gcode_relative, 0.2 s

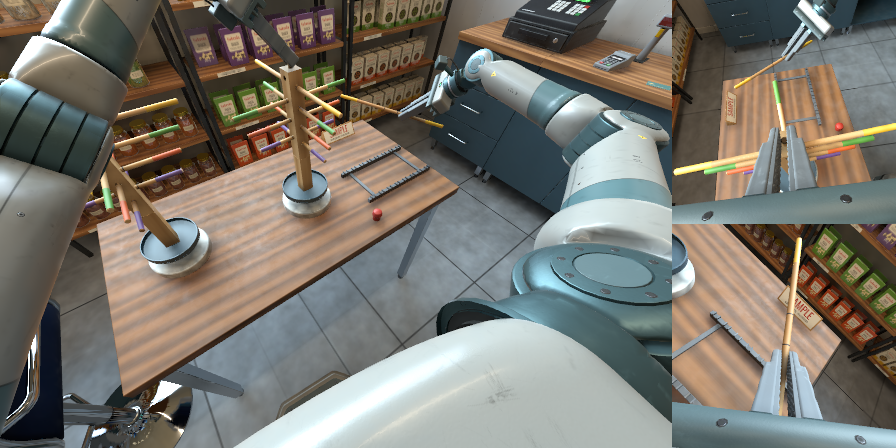R 722 -636 978, 66 27 -70, 61 -74 29, 9. L 718 -256 1211, 6 -64 -77, -100 -10 0, 9. Base. Camera 122 -41 1422, 54 -30 -79, -49 -87 0

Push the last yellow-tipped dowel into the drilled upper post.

T1 G91 G1 X8.6 Y15.9 Z30.7 A-2.5 B-2.9 C7.2 S0.3
T2 G91 G1 X0.0 Y0.0 Z0.0 A0.0 B0.0 C0.0 S0.0
